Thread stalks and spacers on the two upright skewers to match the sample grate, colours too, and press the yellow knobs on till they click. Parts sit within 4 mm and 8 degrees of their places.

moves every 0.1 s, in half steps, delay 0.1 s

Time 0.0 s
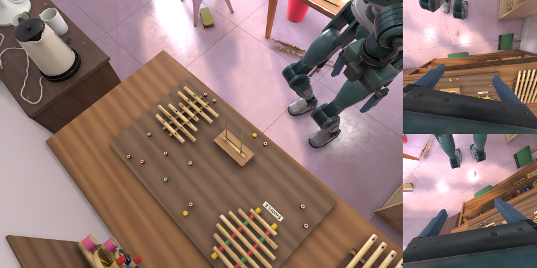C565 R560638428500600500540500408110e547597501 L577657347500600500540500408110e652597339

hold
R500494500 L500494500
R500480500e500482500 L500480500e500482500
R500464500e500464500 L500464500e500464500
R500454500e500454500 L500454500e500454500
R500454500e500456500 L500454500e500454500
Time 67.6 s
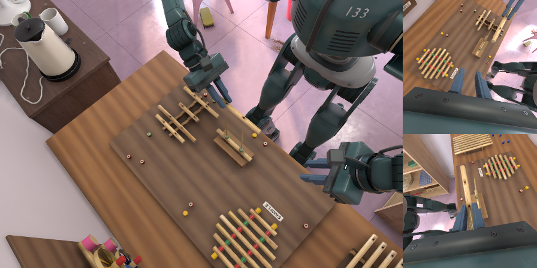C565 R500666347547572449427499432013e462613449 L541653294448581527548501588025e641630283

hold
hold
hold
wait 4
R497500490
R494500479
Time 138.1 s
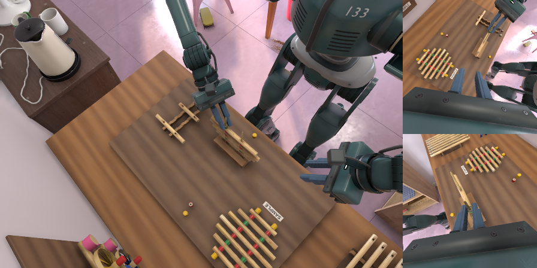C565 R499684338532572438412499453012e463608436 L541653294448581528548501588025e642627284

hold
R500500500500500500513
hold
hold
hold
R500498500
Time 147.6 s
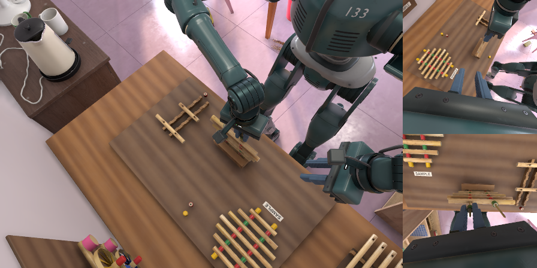C565 R510680328499600500415500553013e477613395 L541653294448581528548501588025e642627284

R500528500
R500518500
hold
hold
hold
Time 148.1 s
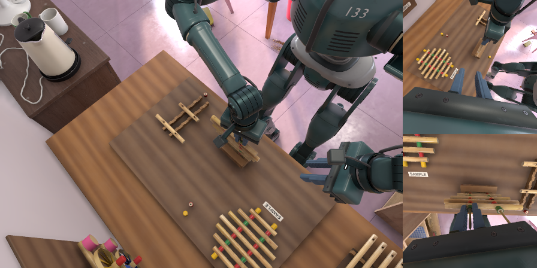C565 R510686327499600499415500553013e476616394 L541653294448581528548501588025e642627284

R500500500500500500510
R500500500500500500507
hold
hold
R502494502
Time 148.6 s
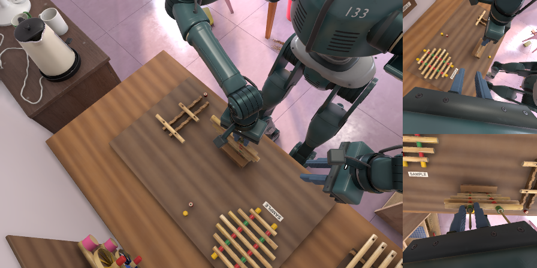C565 R510686327499600499415500553020e476616394 L541653294448581528548501588025e642627284

R504482506500498500500
R507472519498490502500
R513470537494480504500
R514476551490472503500
R512486557490466503500
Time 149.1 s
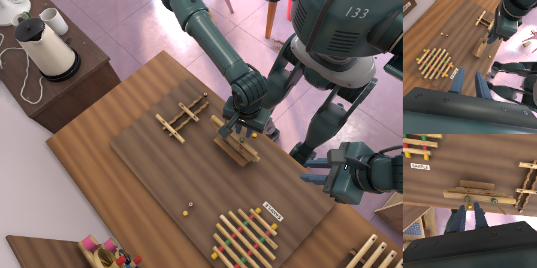C565 R512680333498600496410500544020e474613397 L541653294448581528548501588025e642627284

R502494556488464505500
R490498553486466505500
R470498546484468503500
R451498538482466503500e467506592
R432500529480468502500
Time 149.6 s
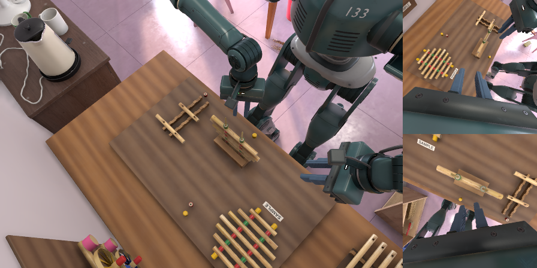C565 R508679347497598481401500514020e466611415 L541653294448581528548501588025e642627284

R414500521478470502500
R404504517478470500500
R399510514478470498500
R397516512478470498500
R399524514478470496500
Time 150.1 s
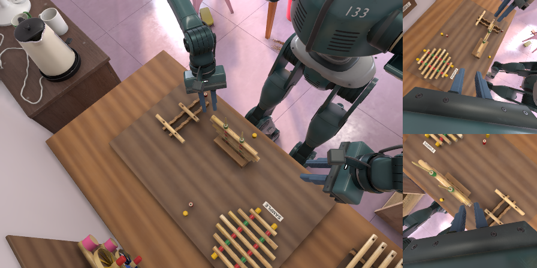C565 R484680352505592462401500486020e460619442 L541653294448581528548501588025e642627284

R404530517478468496500
R410536517478468494500
R416540519480466494500
R420544522480466494500
R424548524483466493500
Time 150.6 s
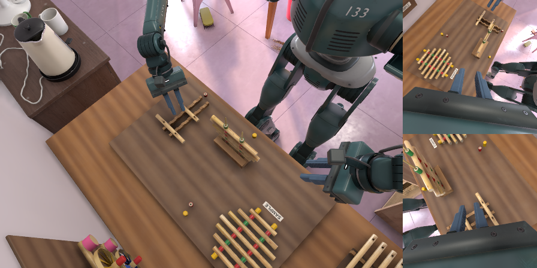C565 R459689356523583449409500458020e461631457 L541653294448581528548501588025e642627284

R430552525483466491500
R438554521485468491500
R448552518487472493500
R463544513490480495500
R479534506494488498500
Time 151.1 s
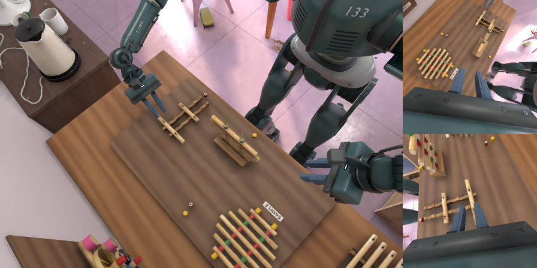C565 R443703362545573448425500434020e461643451 L541653294448581528548501588025e642627284

R492520501
R498508500500498500500
hold
hold
hold
hold
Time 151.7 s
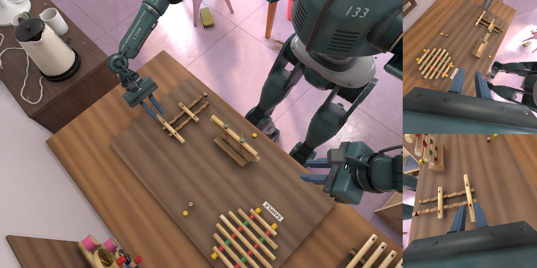C565 R441706362548571448427499432020e461647447 L541653294448581528548501588025e642627284

R502514496
R507526492
R509534491
R509532491e501508488
R507526492
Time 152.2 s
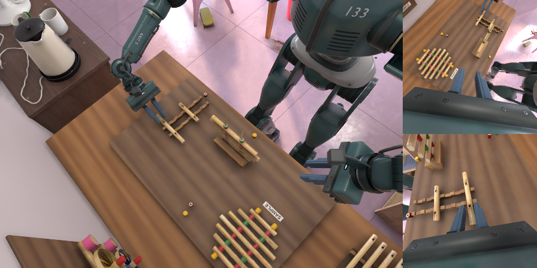C565 R442712361548571449427499432020e461649445 L541653294448581528548501588025e642627284

R504516494
hold
hold
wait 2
R498500500500500500480
hold
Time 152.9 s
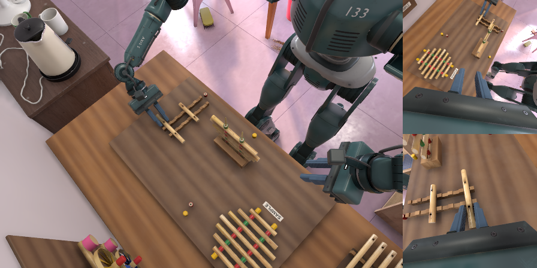C565 R443714360547571448427499432020e461650443 L541653294448581528548501588025e642627284

R500500500
hold
hold
R500498500
R502492500
R502484500
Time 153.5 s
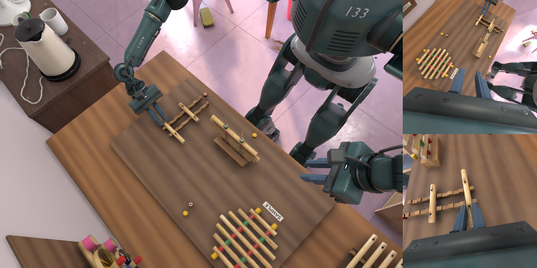C565 R443714360547571448427499432013e461650443 L541653294448581528548501588025e642627284

R506476498
R516454497
R528430496
R541414495
R551412492500500500500
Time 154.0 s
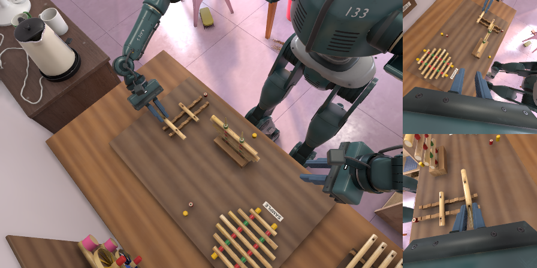C565 R446704359547572448427499432013e461645448 L541653294448581528548501588025e642627284

R555412490
R557414488
R561416489502500500500e501462516
R565418487e499460510
R570422483
